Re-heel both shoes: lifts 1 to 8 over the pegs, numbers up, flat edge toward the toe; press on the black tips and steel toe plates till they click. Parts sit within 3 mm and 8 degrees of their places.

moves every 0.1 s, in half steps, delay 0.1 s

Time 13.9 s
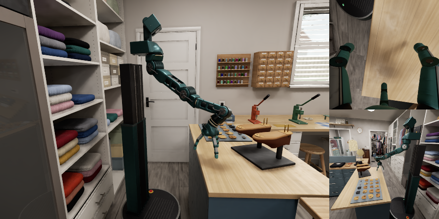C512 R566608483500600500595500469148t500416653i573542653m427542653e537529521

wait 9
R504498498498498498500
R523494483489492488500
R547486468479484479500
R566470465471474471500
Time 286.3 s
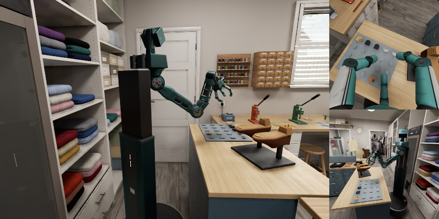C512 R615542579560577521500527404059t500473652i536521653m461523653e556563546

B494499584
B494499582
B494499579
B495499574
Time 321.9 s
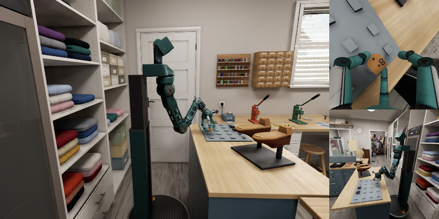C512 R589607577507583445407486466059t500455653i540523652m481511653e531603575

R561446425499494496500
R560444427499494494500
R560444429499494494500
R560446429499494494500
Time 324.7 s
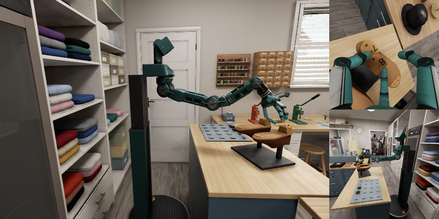C512 R659562477523582447419486443059t500455653i540523652m481511654e579545520

R551422551477450481500
R555408560472444476500
R551402568471442472500
R545402571471444472500
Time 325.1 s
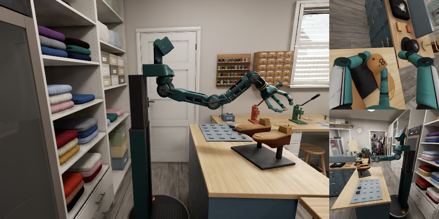C512 R671544489554567449443484419059t500455653i540523652m481511654e580543523

R536402573471448472500
R529402577470450469500
R522402582470452467500
R514404582470454467500
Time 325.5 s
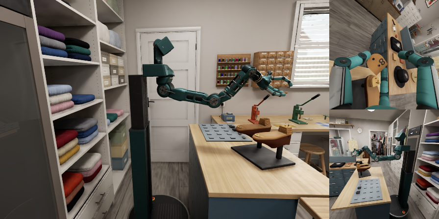C512 R678526503580545461469476408059t500455653i540523652m481511654e582541525

R505404583470456467500
R497406585470456465500
R488408587471458463500
R480410588471460463500
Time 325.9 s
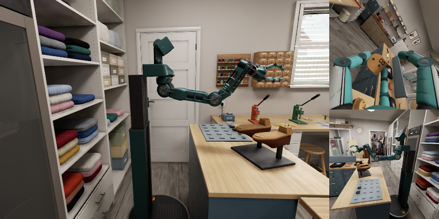C512 R680502524598513487493458410059t500455653i540523652m481511654e583539528

R472412588471462463500
R463416588471462461500
R455420589472462459500
R448424585472464457500
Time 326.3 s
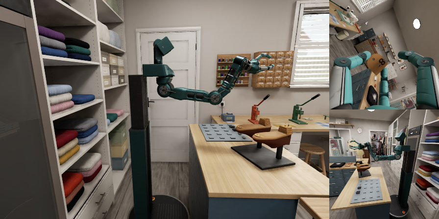C512 R673483543598486514503440420059t500455653i540523652m481511654e584537530

R440426584472464457500
R434430582472466457500
R426436581474466456500
R418442579475466454500
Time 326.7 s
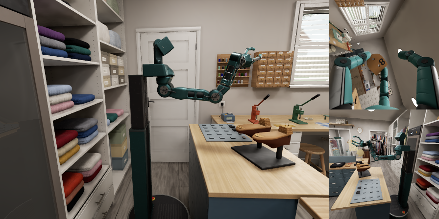C512 R662469559585466539501426433059t500455653i540523652m481511654e585535532

R413448576475466452500
R408454571477468452500
R400462567478468450500
R395466564478468450500
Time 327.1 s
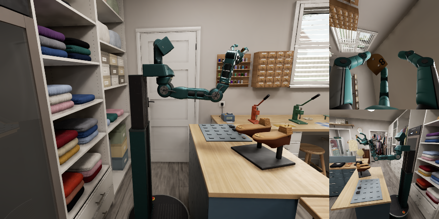C512 R640456578554449567486416448059t500455653i540523652m481511654e586533535

R390474559478466448500
R385480554478466447500
R384490547479468445500
R381498541481468443500
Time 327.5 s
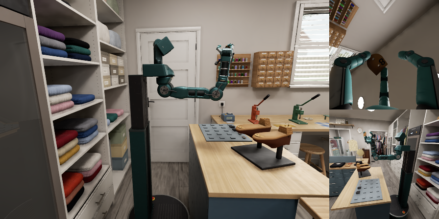C512 R618451590521447583468417455059t500455653i540523652m481511654e586531537

R378506536482466441500
R377514530484464441500
R377522522484464439500
R379532514484464438500
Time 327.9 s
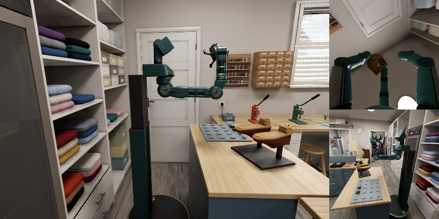C512 R588453598475461589444431454059t500455653i540523652m481511654e587529539

R380540506485462434500
R384548498487460434500
R387558491490458431500
R395566484490456429500
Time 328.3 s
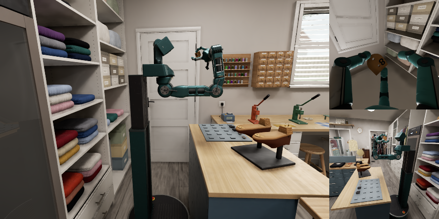C512 R562463599439491579431457442059t500455653i540523652m481511654e588527542

R405574474493454427500
R411582467493450423500
R423588459494446419500
R436594452497440416500
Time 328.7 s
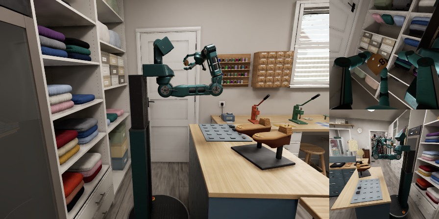C512 R541481592423534554440490421059t500455653i540523652m481511654e588525545

R452600445497434414500
R469598443500430412500
R489594445500424412500
R505586448501420415500
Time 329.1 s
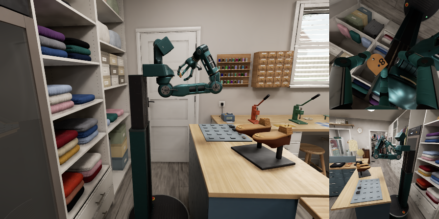C512 R533503580443580519486514402059t500455653i540523652m481511654e588521550

R517574457502420419500
R518546473501444445500
R510518490501474478500
hold
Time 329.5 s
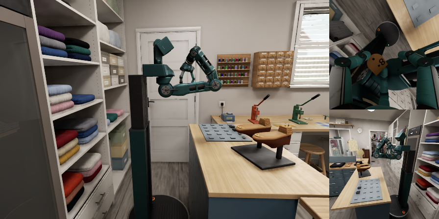C512 R537516572482598502538509408059t500455653i540523652m481511654e588518554

hold
R500498500
hold
hold
hold
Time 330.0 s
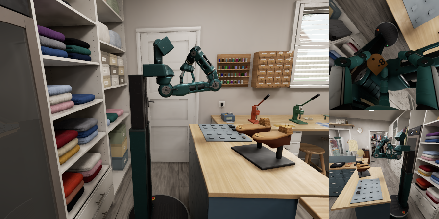C512 R537516572482598502539509408059t500455653i540523652m481511654e588518555

hold
hold
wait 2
R500496500500516512500
R502492500499532524500
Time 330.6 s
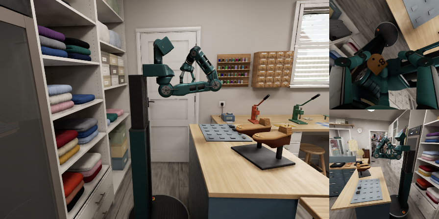C512 R537516572482598502539509408059t500455653i540523652m481511654e588518555

R506488499498546538500
R510484500499554547500
R514478503500558551500
R517476506499558553500
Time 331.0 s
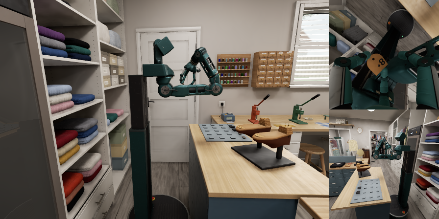C512 R537513572456589512501514401059t500455653i540523652m481511654e588524547

R521474506501558553500
R527472506503556554500
R536468505505556554500
R544468503505554556500
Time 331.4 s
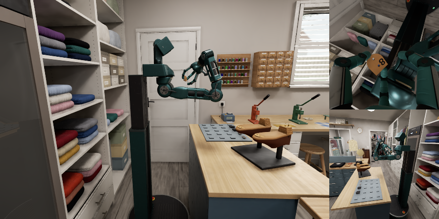C512 R542507574434566537456506410059t500455653i540523652m481511654e586533535

R551468500507554557500
R557468500507552557500
R564466495511552557500
R571468490513550558500
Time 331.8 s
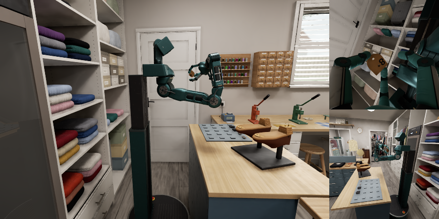C512 R553499575433535566427484434059t500455653i540523652m481511654e582541526

R579472482515550558500
R584474477515548558500
R590476470516548559500
R595478466518548561500
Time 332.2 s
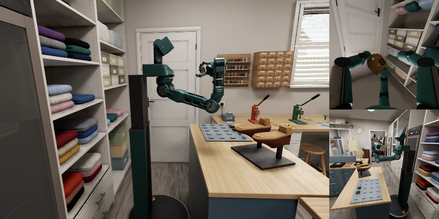C512 R571492572453501588420457459059t500455653i540523652m481511654e577548518

R598484459522546560500
R604490452524546560500
R605494446525544558500
R604500442525542558500
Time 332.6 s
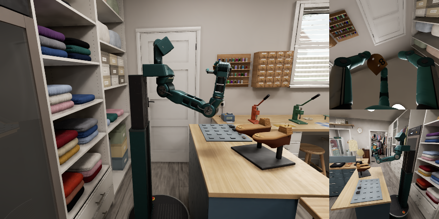C512 R593488563491473596434429474059t500455653i540523652m481511654e572554513

R602504439525542556500
R601510437525542556500
R598514439527540555500
R599518437530540553500
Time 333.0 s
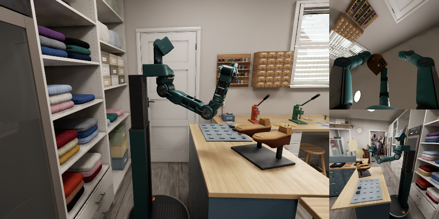C512 R616489549533461586460412475059t500455653i540523652m481511654e569556510

R597524434530540551500
R592530431530540551500
R586536428532540552500
R579542424533540550500
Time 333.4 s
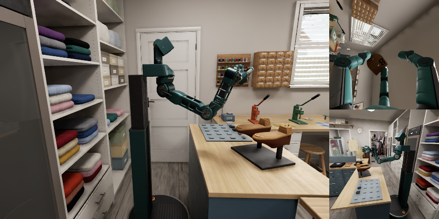C512 R637495534569464563486408462059t500455653i540523652m481511654e568557510

R573548421533542548500
R568554418535542546500
R562562417535544546500
R554566417536546544500
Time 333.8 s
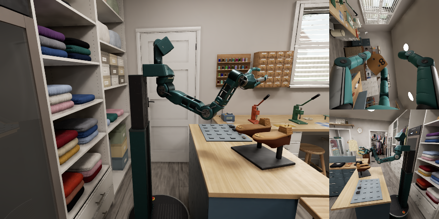C512 R653506516593480531502419442059t500455653i540523652m481511654e568557509

R544570417538546543500
R535574417538548543500
R528580416538552543500
R521582421541554541500
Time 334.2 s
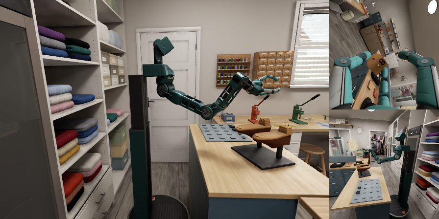C512 R662520500600503500502436423059t500455653i540523652m481511654e569557510

R513584427541556539500
R504582433539556537500
R496578442540558535500
R490576451540560533500
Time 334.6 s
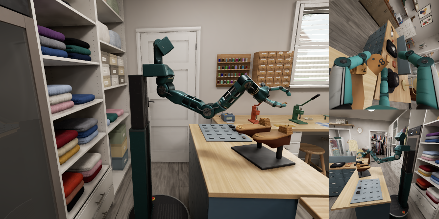C512 R664540481585540465481461410059t500455653i540523652m481511654e570555511

R485570462539564530500
R485564474537564526500
R484554490534566521500
R485544503533566519500
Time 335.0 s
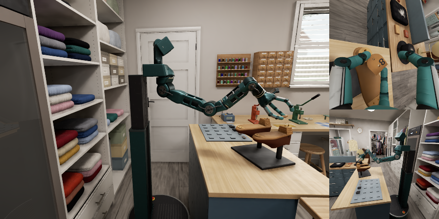C512 R661556473553567448446479418059t500455653i540523652m481511654e573552514

R491530514528560514500
R496518520521548508500
R497508516511526504500
hold
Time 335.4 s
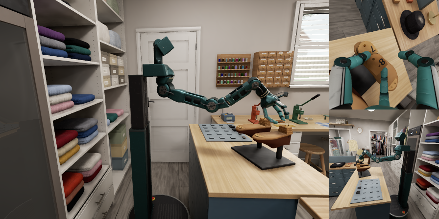C512 R658562476525580446420485441059t500455653i540523652m481511654e578547520

hold
hold
R521504498
R544508497
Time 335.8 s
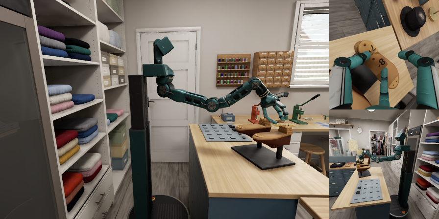C512 R658562476524581446420486442059t500455653i540523652m481511654e578547520

R553508499
R547508498
R529508498
R509506498
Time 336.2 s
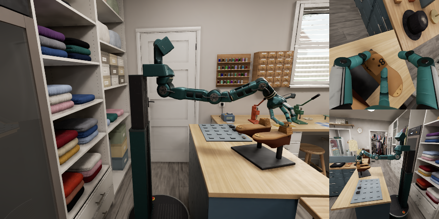C512 R668564475524581446420485442059t500455653i540523652m481511654e581534521

R500508500
R500508500
R500510500
R500510500
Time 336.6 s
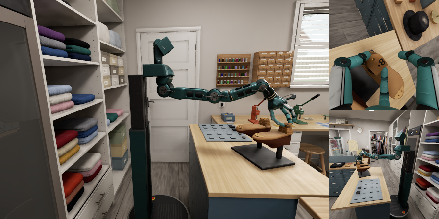C512 R668565475524581446420486442059t500455653i540523652m481511654e581533521

R500510500
R500510500
R500508500
hold
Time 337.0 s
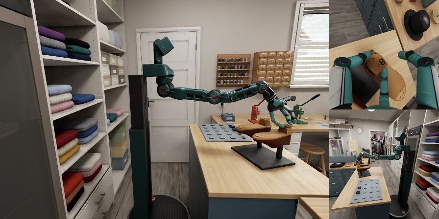C512 R668568475524581446420486442059t500455653i540523652m481511654e581534521

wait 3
R500502500
R500504500
hold
hold
Rt500481499i494496500m494503500
